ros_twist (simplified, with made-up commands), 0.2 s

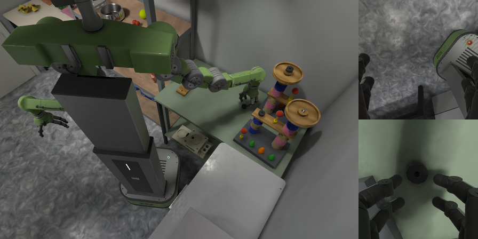R 370 -662 789, 0 0 -100, 73 68 0, 41, tips 19 -28 146, 18 28 146, -18 28 146, -18 -28 147. L 12 507 842, 0 0 -100, 51 -86 0, 126, tips 18 74 147, 18 -74 147, -18 -74 147, -18 74 147. Base. Camera -546 -357 1942, 53 9 -84, 12 -99 -3

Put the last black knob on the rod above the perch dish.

right_twist: {linear: {x: 0.000, y: 0.000, z: 0.000}, angular: {x: 0.00, y: 0.00, z: 0.00}}
right_gripper: {position: 0.041}
right_thumb: {thumb_x: 0.000, thumb_y: 0.000, thumb_z: 0.000}
right_index: {index_x: 0.000, index_y: 0.000, index_z: 0.000}
right_middle: {middle_x: 0.000, middle_y: 0.000, middle_z: 0.000}
right_ring: {ring_x: 0.000, ring_y: 0.000, ring_z: 0.000}
left_twist: {linear: {x: 0.000, y: 0.000, z: 0.000}, angular: {x: 0.00, y: 0.00, z: 0.00}}
left_gripper: {position: 0.126}
left_thumb: {thumb_x: 0.000, thumb_y: 0.000, thumb_z: 0.000}
left_index: {index_x: 0.000, index_y: 0.000, index_z: 0.000}
left_middle: {middle_x: 0.000, middle_y: 0.000, middle_z: 0.000}
left_ring: {ring_x: 0.000, ring_y: 0.000, ring_z: 0.000}
cmd_vel: {linear: {x: 0.000, y: 0.000}, angular: {z: 0.00}}
